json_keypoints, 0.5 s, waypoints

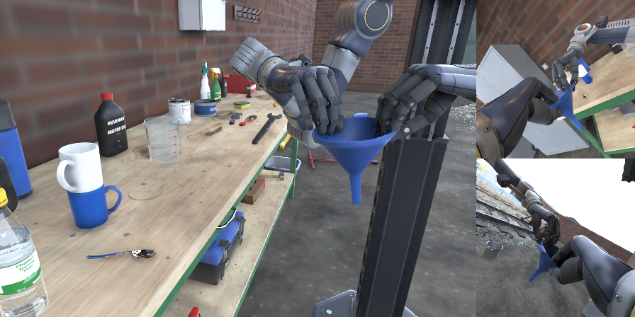R 479 -242 287, 37 51 -78, 56 54 62, 0, tips 16 37 124, 21 52 126, 4 50 124, -13 52 122, -28 50 109. L 502 -163 296, 11 -56 -82, -13 81 -57, 1, tips 15 -37 124, 20 -53 126, 5 -53 125, -13 -56 121, -28 -60 109. Camera 989 -226 422, -88 -30 -36, -32 95 1
{"right": {"points": [434.3, -302.7, 380.4, 473.2, -247.2, 280.8, 484.5, -236.4, 293.3], "thumb": [15.7, 37.1, 124.0], "index": [20.7, 51.8, 125.8], "middle": [3.9, 49.5, 123.8], "ring": [-12.6, 52.1, 122.2], "little": [-27.7, 49.8, 109.5]}, "left": {"points": [488.1, -96.7, 394.5, 500.3, -155.0, 289.8, 503.0, -171.7, 301.5], "thumb": [15.4, -37.5, 124.3], "index": [20.3, -53.4, 125.6], "middle": [4.6, -52.7, 125.4], "ring": [-12.7, -55.9, 121.5], "little": [-28.0, -60.0, 108.7]}}

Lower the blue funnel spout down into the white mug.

{"right": {"points": [434.1, -303.0, 380.5, 473.0, -247.4, 281.1, 484.3, -236.6, 293.5], "thumb": [15.9, 51.3, 119.4], "index": [20.3, 44.0, 122.4], "middle": [4.0, 46.3, 123.2], "ring": [-12.1, 49.5, 121.2], "little": [-27.1, 49.1, 109.2]}, "left": {"points": [487.2, -97.6, 394.8, 499.2, -152.7, 288.0, 503.2, -175.5, 303.8], "thumb": [15.2, -33.3, 124.6], "index": [20.4, -57.8, 126.0], "middle": [4.6, -56.9, 125.6], "ring": [-12.7, -59.9, 121.5], "little": [-28.0, -64.2, 108.7]}}
